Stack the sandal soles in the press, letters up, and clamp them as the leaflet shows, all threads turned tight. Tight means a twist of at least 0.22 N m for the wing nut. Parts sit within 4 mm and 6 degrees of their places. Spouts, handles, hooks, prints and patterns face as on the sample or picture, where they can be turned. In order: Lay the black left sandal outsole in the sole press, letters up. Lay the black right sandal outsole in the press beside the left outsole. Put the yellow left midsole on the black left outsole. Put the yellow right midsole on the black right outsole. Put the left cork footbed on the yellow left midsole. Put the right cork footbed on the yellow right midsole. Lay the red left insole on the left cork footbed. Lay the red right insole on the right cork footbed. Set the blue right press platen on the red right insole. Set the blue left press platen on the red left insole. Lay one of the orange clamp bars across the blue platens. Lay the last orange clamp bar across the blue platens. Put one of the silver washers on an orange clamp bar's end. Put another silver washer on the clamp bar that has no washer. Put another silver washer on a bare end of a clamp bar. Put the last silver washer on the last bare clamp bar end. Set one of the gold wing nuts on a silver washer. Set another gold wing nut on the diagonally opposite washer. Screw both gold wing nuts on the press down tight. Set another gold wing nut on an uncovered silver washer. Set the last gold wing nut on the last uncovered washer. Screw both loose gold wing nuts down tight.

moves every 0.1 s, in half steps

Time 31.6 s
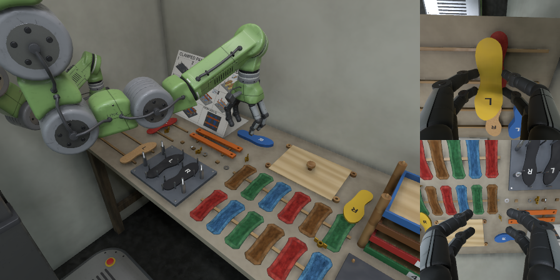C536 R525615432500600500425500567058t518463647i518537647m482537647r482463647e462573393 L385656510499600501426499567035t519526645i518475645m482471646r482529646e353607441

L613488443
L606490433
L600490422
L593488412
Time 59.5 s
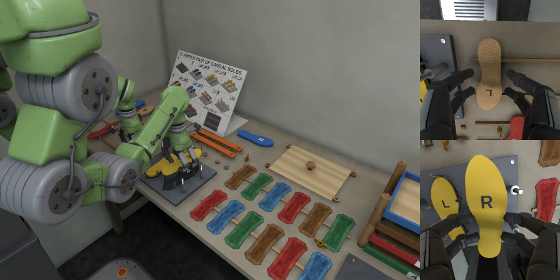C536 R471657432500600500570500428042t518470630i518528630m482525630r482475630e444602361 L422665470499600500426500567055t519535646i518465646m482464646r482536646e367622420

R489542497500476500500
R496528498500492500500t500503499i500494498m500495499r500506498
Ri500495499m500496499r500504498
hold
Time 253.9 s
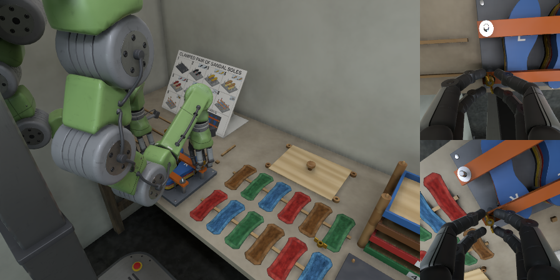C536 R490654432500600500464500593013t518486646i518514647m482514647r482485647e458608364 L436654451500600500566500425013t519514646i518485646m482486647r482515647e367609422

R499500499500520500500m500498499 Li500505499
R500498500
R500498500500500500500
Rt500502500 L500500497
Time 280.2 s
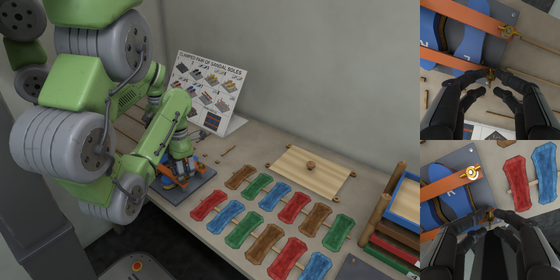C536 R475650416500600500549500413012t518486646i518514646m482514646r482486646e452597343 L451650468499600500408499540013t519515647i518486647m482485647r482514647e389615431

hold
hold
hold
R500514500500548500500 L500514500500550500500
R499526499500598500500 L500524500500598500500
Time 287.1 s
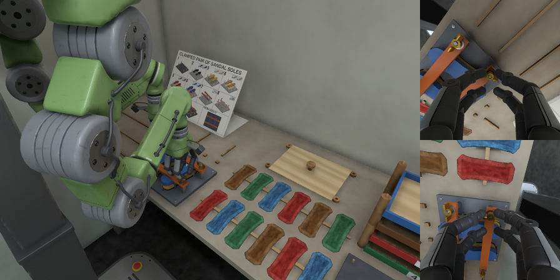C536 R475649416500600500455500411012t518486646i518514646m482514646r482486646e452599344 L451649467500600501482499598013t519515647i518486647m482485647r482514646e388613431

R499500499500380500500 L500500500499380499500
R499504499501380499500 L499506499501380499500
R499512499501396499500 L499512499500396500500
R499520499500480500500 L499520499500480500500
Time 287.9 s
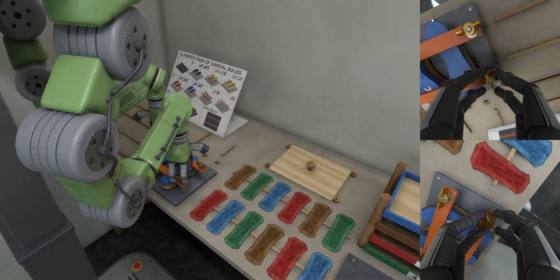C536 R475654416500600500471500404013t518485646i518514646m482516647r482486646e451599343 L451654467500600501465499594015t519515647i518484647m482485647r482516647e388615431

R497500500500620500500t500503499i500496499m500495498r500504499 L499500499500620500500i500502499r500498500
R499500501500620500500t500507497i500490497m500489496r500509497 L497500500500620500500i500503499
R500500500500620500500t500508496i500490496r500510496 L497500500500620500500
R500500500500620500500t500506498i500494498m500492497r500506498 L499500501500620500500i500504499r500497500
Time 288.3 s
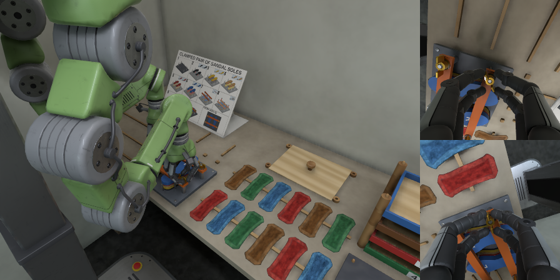C536 R475654416500600500407500463003t518489645i518507644m482512645r482493644e451603343 L451654467500600500552500586016t519515647i518483647m482485647r482515647e387614430

R497498500500620500500t500501500i500499500m500496499r500500501 L499500501500620500500
R500498500500620500500t500500501i500502501m500499500r500497502 L499500499500620500500i500505498r500498499
R500500500500620500500t500499500i500502501m500500501 L500500500501618501500r500498499
R500500500500620500500i500503501r500497501 L500500500500620500500i500505498
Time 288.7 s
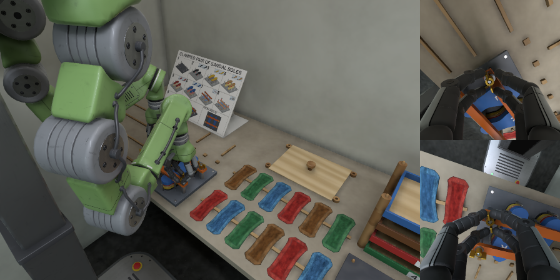C536 R475654416500600500413500549004t518488646i518508645m482512646r482492645e452606344 L451654467499600500599501514015t519515647i518484647m482485647r482514647e387612430

R499500499500620500500t500499500i500503501m500500501 L500498500500620500500
R499500499500620500500r500497501 L500498500500620500500
R499496499500604500500i500502501 L499496499500604500500i500505499r500499499
R499480499499520501500m500499499 L499480499500520500500
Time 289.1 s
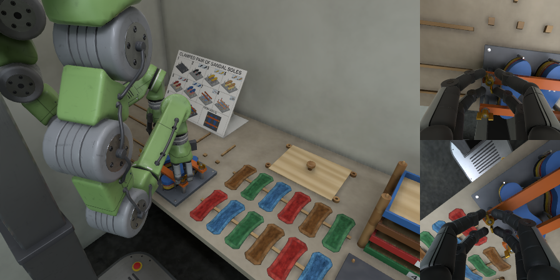C536 R475654416501600500479500598008t518486646i518510646m482514647r482489646e452608344 L451654467499600501575501434014t519515647i518485646m482485647r482514647e386610430

R499466501500432500500m500499499 L499466499500430500500
R497474500500388500500i500502500r500498500 L499472499501388499500
R499490499500380500500t500499500i500504500m500502500r500497500 L499490499501380499500i500499500r500501501
R499498499500380500500 L499498499500382500500i500497501
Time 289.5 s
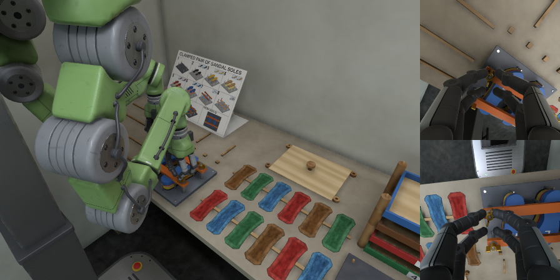C536 R475649416500600500423500564010t518487646i518512646m482513646r482487646e452605345 L451649467500600501600500496010t519515647i518489646m482485647r482513646e387611431

R499500499500380500500t500499501i500502501 L500500500499382499500
R500500500500380500500 L500500500500380500500
R500500500500380500500 L500500500500380500500
R499500499500380500500 L499500499500380500500i500499500
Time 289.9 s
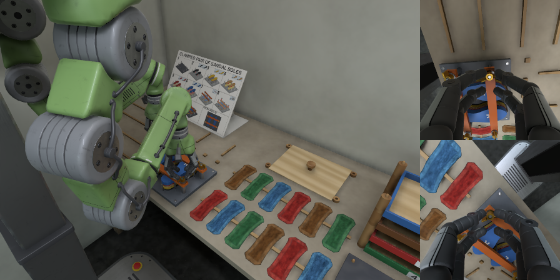C536 R475649416500600500402500480013t518486647i518514647m482514646r482486646e452602344 L451649467500600500566500575013t519515647i518486647m482485647r482514647e388613431

R499500499501380499500 L499500499500380500500
R499498499501380499500 L499500499500380500500
R499498499500382500500 L499498499500382500500
R499498499500380500500 L499500499500380500500
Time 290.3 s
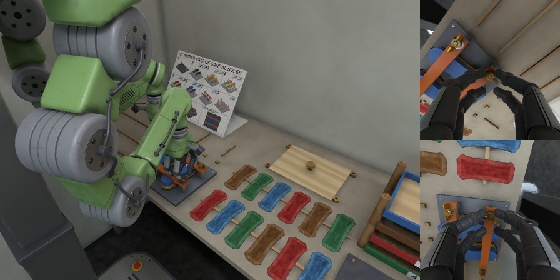C536 R475649416500600500454500411013t518486647i518514647m482514646r482486646e452598343 L451649467500600500482500598013t519515647i518486647m482485647r482514647e389614431

R499500499500380500500 L500500500500380500500
R499506499501380499500e500496497 L499506499500382500500
R500510500501388499500 L499510499500388500500
R499506499500432500500 L499508499500430500500
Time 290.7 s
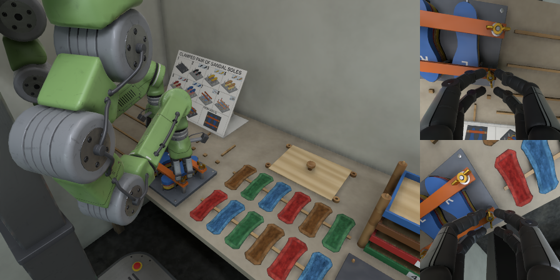C536 R475650416500600500539500408013t518486647i518514647m482514646r482486646e451596343 L451650467500600500413500550013t519515647i518486647m482485647r482514647e389615431

R499502499500476500500 L500500500501474499500
R499500499500496500500
hold
hold
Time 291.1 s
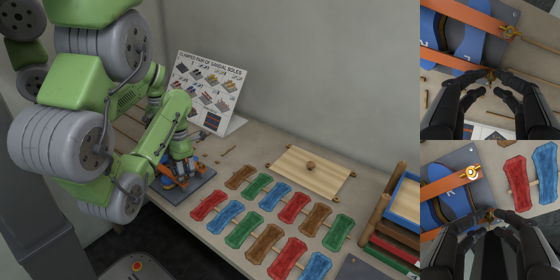C536 R475650416500600500549500413013t518486647i518514647m482514646r482486646e451596343 L451650467500600501408500539013t519515647i518486647m482485647r482514647e389615431

R500514500500550500500e501522501 L497514500500550500500
R500524500500600500500e501536501 L497526500499600501500e496506498
R500518500500618500500e500528500 L499518499499618501500e495496497
R499504501500620500500 L500504500500620500500
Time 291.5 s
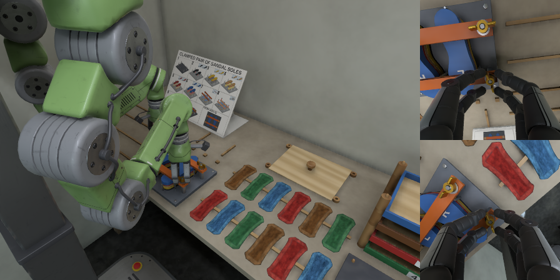C536 R475654416500600500493500400013t518485647i518514647m482516647r482486646e451601343 L451654467499600500445500583014t519515647i518485647m482485647r482516647e388616431

R497502500500620500500 L499500499500620500500
R499500499500620500500m500498500 L499500499500620500500r500498499
R499500499500620500500t500501499m500497499 L500500500500620500500i500502500
R499500499499620499500 L497500500500620500500i500503500r500497499
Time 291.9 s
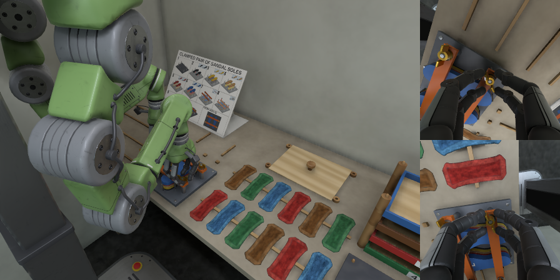C536 R475654416500600500418500443014t518484647i518514647m482517647r482486646e451604343 L451654467499600500531500595016t519515647i518483647m482485647r482516647e388614431

R497500500500620500500m500496500 L499500499500620500500i500504499
R500500500500620500500m500496500 L500500500500620500500
R500500500500620500500 L499500499500620500500i500505498
R500500500500620500500t500503499m500496499 L499500501500620500500r500498499
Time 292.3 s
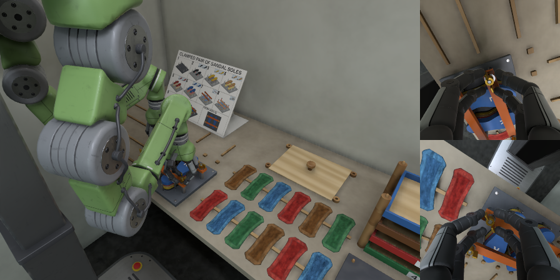C536 R475654416500600500404500528014t518484647i518514647m482515648r482486646e452607344 L451654467499600500594501535015t519515647i518484647m482485647r482515647e387613430

R500500500500620500500m500496498 L499500501500620500500i500505498
R500500500500620500500 L500498500500620500500r500498499
R499500499500620500500e501504501 L500498500500620500500i500505499e499498499
R499496499500604500500 L500496500499604499500r500498499
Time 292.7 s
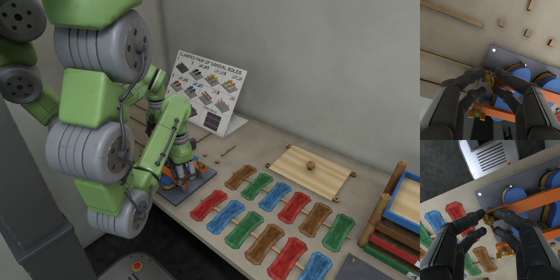C536 R475654416501600500462500593013t518485647i518514647m482514647r482486646e452609344 L451654467499600501586501449014t519515647i518485647m482485647r482515646e386611430

R499480499500520500500 L499480499499520499500
R499466499500430500500 L499466499500430500500
R497474500500390500500m500499500 L499472499500388500500r500499500
R499490499500382500500t500499501m500502501 L500490497500382500500i500499500r500501501
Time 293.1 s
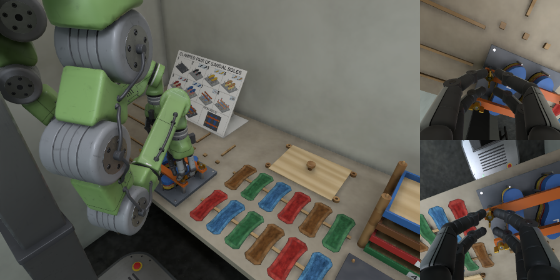C536 R475649416500600500439500579012t518487646i518514647m482512646r482486646e452607345 L451649467500600500597500474010t519515647i518489646m482485647r482513646e388611431

R499498499500380500500 L499500499500382500500i500497501e501502501
R500500500500380500500 L500500500500380500500
R500500500500380500500 L500498500500380500500
R499500499500380500500 L499500499500380500500
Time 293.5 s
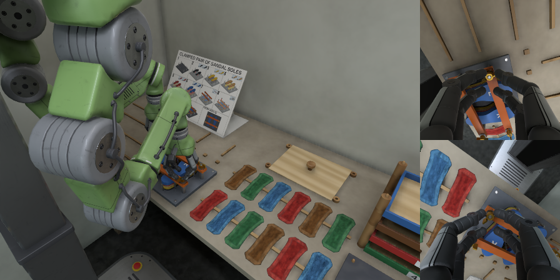C536 R475649416500600500400500502013t518486647i518514647m482514647r482486646e452603344 L451649467500600500581500559013t519515647i518486647m482485647r482514647e388612431

R499498499500380500500 L499500499500380500500i500499500
R499498499500380500500 L499500499500380500500
R499500499500380500500 L499500499500380500500
R499500499501380499500 L500500500500380500500
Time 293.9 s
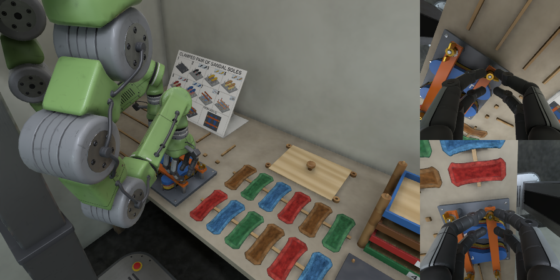C536 R475649416500600500436499423013t518486647i518514647m482514647r482486646e452600344 L451649467500600500505500600013t519515647i518486647m482485647r482514647e388614431

R499498499501380499500 L500498500500380500500
R497500500500380500500 L499500499500382500500
R500504500500382500500e500498500 L499506499500382500500
R500510500500398500500 L499512499500396500500
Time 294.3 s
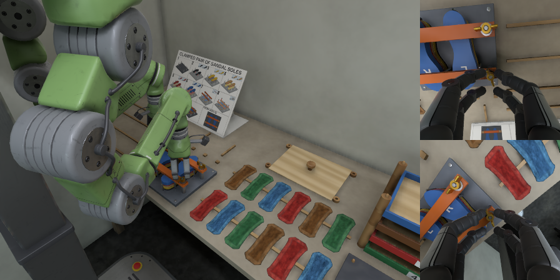C536 R475650416500600500520500402013t518486647i518514647m482514647r482486646e452597343 L451649467500600500425500566013t519515647i518485647m482485647r482514647e389615431

R499520499501480499500 L497520500500480500500
R499526499501568499500 L499524501500568500500
R500518500500610500500 L499518499500610500500
R497506500500620500500 L499506499500620500500
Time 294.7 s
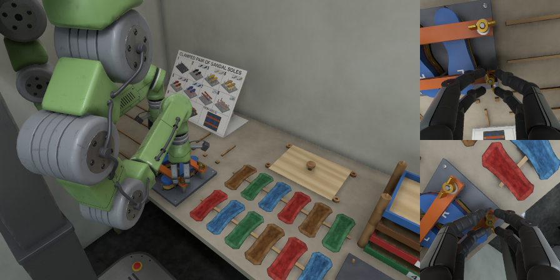C536 R475654416500600500493500400013t518485647i518514647m482516647r482486646e451600343 L451654467500600500445500583015t519515647i518484647m482485647r482516647e388616431

R499502499500620500500 L499502499500620500500
R499500499500620500500t500501499m500498499 L499500499500620500500i500502499
R499500501500620500500 L499500499500620500500r500498499
R499500501500620500500m500497499 L499500499500620500500i500503499
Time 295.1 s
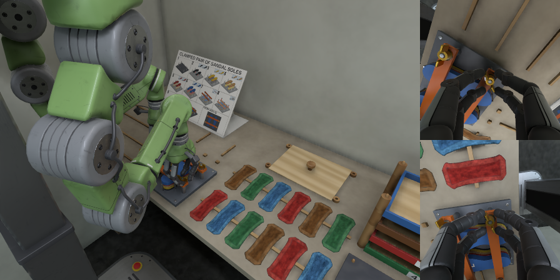C536 R475654416500600500418500443014t518485647i518514647m482516647r482486646e452604343 L451654467500600500531500595016t519515647i518483647m482485647r482516647e387615431

R499500499500620500500m500497499 L497500500500620500500i500504499
R499498499500622500500m500496499 L499500501500620500500r500497499
R500498500500620500500t500502499 L500500500500620500500i500504499
R499500501500620500500 L500500500500620500500i500505499
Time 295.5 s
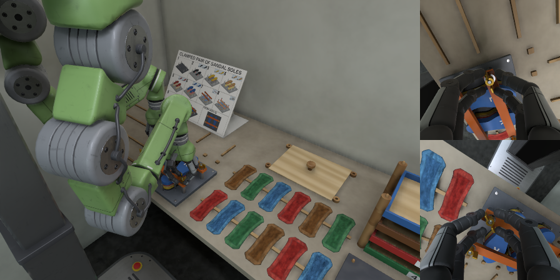C536 R475654416500600500404500529014t519484647i518514647m482516647r482486646e452607344 L451654467500600500594500535015t519515647i518484647m482485647r482515646e387613430

R499500499500620500500t500503499 L499498501500620500500
R500500500500616500500m500496498 L500498500500616500500
R500500500500592500500 L500500500500592500500i500505499
R500500500500562500500t500503499 L499500499500564500500
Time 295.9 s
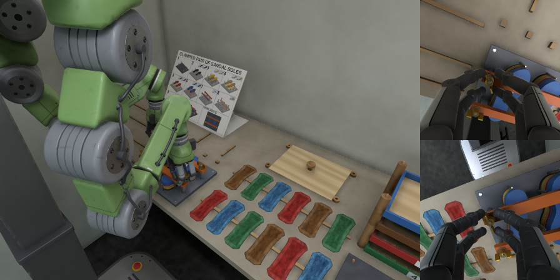C536 R475654416500600500455500589014t519485647i518514647m482515646r482486646e452609344 L451654467499600500590501456014t519515647i518485647m482485647r482514646e387611430

R499498499500532500500 L499500499500534500500i500504498r500499500
R499498499500512500500m500497499 Le489462494
Rt499503499
Lr500500501
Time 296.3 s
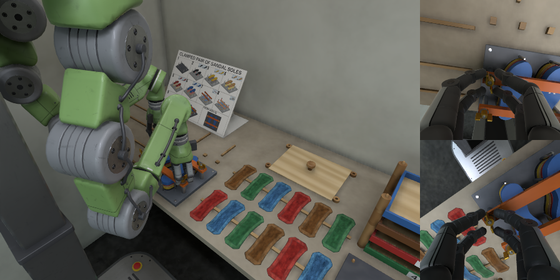C536 R475654416500600500469500595013t519485646i518514647m482514646r482486646e452609344 L451654467499600500582501443013t519515647i518486646m482485647r482514646e387611430

R499496499500496500500m500497500 L499494499500496497500r500500501
R499480499500478500500 L499478499501478499500r500501500
R499466499500454500500 L499466499500454500500
R499474499500420500500 L501474499500422500500i500502500
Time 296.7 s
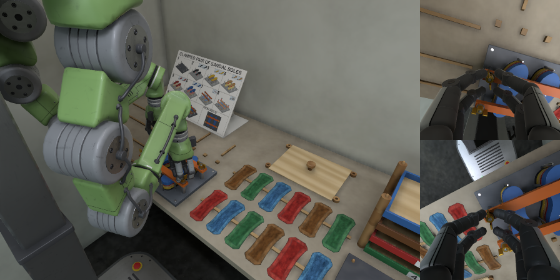C536 R475650416500600500453500588011t518487646i518514647m482512646r482486646e452608345 L451650467500600501591500458011t519515647i518488645m482485647r482514647e387610430

R499490499500394500500t501499500m500501500 L500490500500394500500i500499501
R500498500500384500500t501498501m500502501 L499498499500382500500i500497501e503504503
R500500500500380500500 L499500499500380500500
R499500499500380500500m500502501 L499500499500382500500
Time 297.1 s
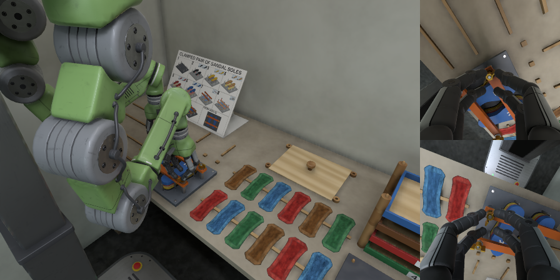C536 R475649416500600500403500524012t519486646i518514647m482513647r482486646e452604345 L451649467500600500592500539012t519515647i518487646m482485647r482515647e388611431

R499500499500380500500m500501500 L500500500500380500500
R499498499501380499500 L500500500500380500500
R499498499501380499500 L499500499500380500500
R499500499500380500500 L499500499501380499500
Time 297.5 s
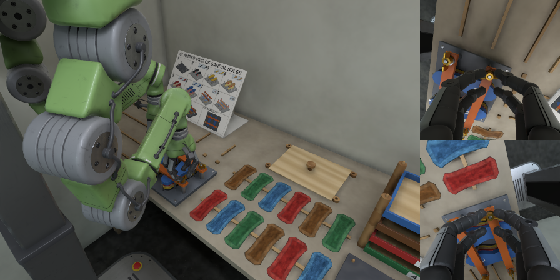C536 R475649416500600500421500439013t519486647i518514647m482514647r482486646e452601344 L451649467500600500527500596013t519515647i518486646m482485647r482515647e388613431

R497500500500380500500 L499498499501382499500
R500498500500382500500 L499498499500382500500
R500500500501380499500 L500500500500380500500
R499506499500380500500 L500506500500380500500
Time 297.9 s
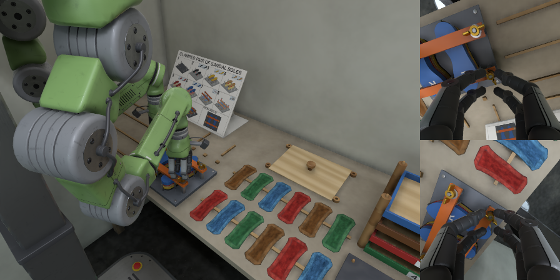C536 R475649416500600500498500400013t519486647i518514647m482514647r482486646e452598343 L451649467500600501441499581013t519515647i518486646m482485647r482515647e389615431

R499512499500398500500e500498497 L497512500500396500500
R500520500501480499500 L497520500500478500500
R499524499501568499500 L499526499500570500500
R497516500500610500500 L500518500500612500500
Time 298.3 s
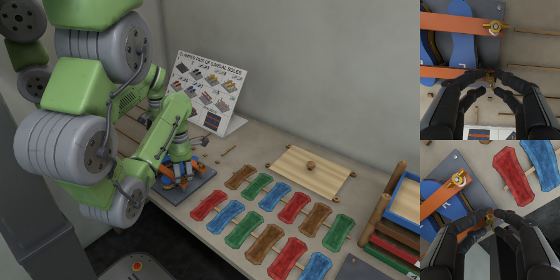C536 R475653416500600500515500401013t519485647i518514647m482516647r482486646e451599343 L451653467499600501428499570014t519515647i518485646m482485647r482516647e388616431

R497508500500620500500 L499508499500620500500
R499502499500620500500m500498499 L497502500500620500500r500498500
R499500499500620500500 L499500499499620501500r500497500
R500500500500622500500m500497499 L497500500500620500500i500503500
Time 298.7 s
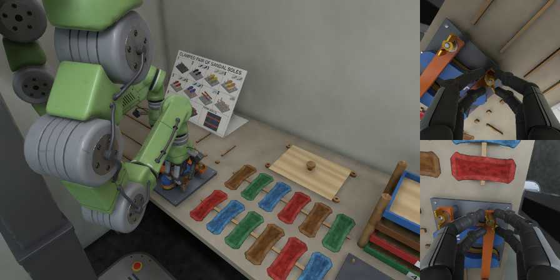C536 R475654416500600500433500426014t519484647i518514647m482516647r482486646e452603343 L451654467499600500509500600016t519515647i518483647m482485647r482516647e388615431

R500500500500620500500 L499500501500620500500r500497499
R500500500500620500500t499502500m500497499e501506501 L499500499500620500500i500504500r500497499
R500500500500620500500t499502499 L499498499500620500500i500505499
R500500500500620500500m500496499 L500500500500618500500r500497499
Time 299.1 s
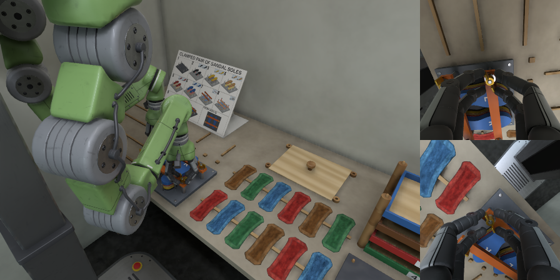C536 R475654416500600500400500506014t518485647i518514647m482516647r482486646e452605344 L451654467500600500584500555016t519515647i518483648m482485647r482515647e387613430

R499500499500620500500t500503499 L499500501500618500500i500506498
R497500500500620500500m500496498 L500498500500620500500
R499500501500620500500m500495498 L500500500500620500500i500506498
R500498500500620500500t500503499 L500500500500620500500r500497499
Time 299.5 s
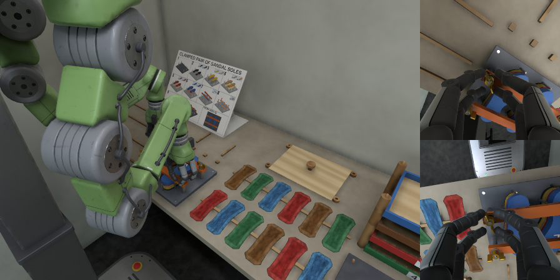C536 R475655416500600500443500582014t518485647i518514647m482515646r482486646e452608344 L451654467500600501595501469014t519515647i518485647m482485647r482514647e387612430

R500496500500602500500 L499496499500604500500i500506498
R499480499500520500500 L499480499500522500500r500498499
R499464499500432500500 L500464500500432500500
R499472499500390500500 L499472499500388500500r500499499
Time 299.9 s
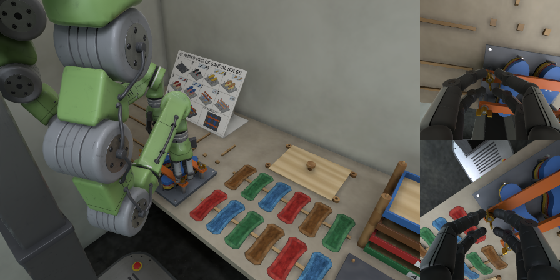C536 R475651416500600500458500591012t518487646i518514647m482512645r482486646e452607345 L451651467500600500588501453010t519515647i518489646m482485647r482513646e387610430

R499490499500380500500t500499500m500501501 L499490499501380499500i500499500r500501501
R499500499500380500500m500503501 L499498499501380499500i500496501r500502501
R500500500500380500500 L500500500500380500500
R500500500500380500500 L500500500500380500500
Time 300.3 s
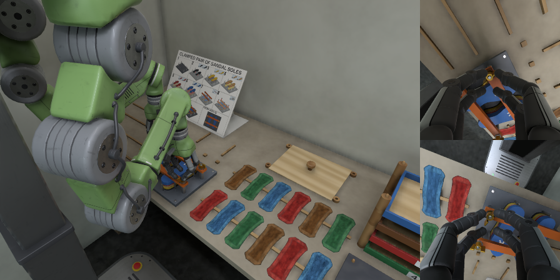C536 R475649416500600500403500524012t518486646i518514647m482514646r482486646e452604344 L451649467500600501592500539012t519515647i518487646m482485647r482514647e388612431

R499500499500380500500 L499500499500380500500
R499500499500380500500 L499500499500380500500
R497498500500380500500 L499500499501380499500
R499498499501380499500 L499500499501382499500
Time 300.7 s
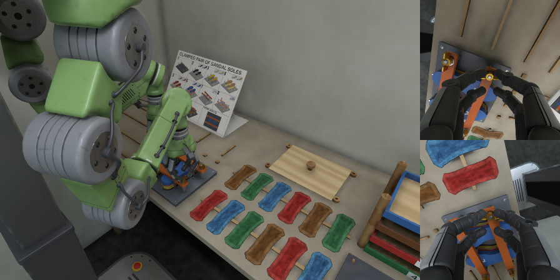C536 R475650416500600500420500439013t518486646i518514647m482514646r482486646e452601344 L451649467500600501526499596013t519515647i518486646m482485647r482514647e388614431

R499500499501380499500 L499500499500382500500
R499500499500382500500 L500498500499380499500
R499500499500380500500 L500500500500380500500
R500504500500380500500 L500504500500380500500
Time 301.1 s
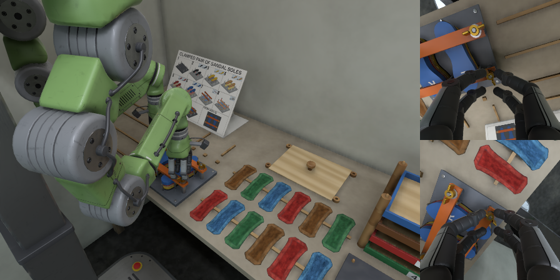C536 R475650416500600500498500400013t518486646i518514647m482514646r482486646e452597343 L451649467500600500441499581013t519515647i518486646m482485647r482514647e389615431

R499508499500390500500e499500499 L499508499500390500500
R499506499500430500500e499508499 L499506499500430500500
L499502499500474500500
R499498499500496500500 Le490482495
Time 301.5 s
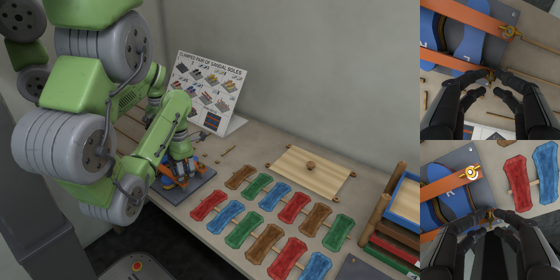C536 R475651416500600500549500413013t518486646i518514647m482514646r482486646e452598343 L451651467499600500408499540013t519515647i518486646m482485647r482514647e389616432

Le490482495
Le490482495
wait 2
R500514500 L497514500
R500526500 L497526500
